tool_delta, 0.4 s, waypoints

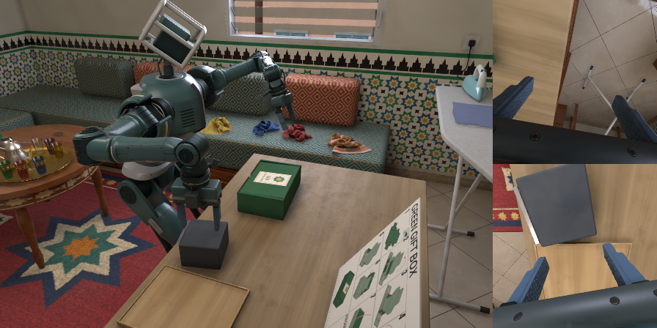R -128 574 764, 1 100 0, 99 -1 -17, 76. L 164 577 1447, 33 93 -17, 38 4 92, 110. Base. Camera 725, -1 47 88, 100 2 0

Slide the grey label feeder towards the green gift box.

R457467513500500514500 L500514503495500501500 B500500500
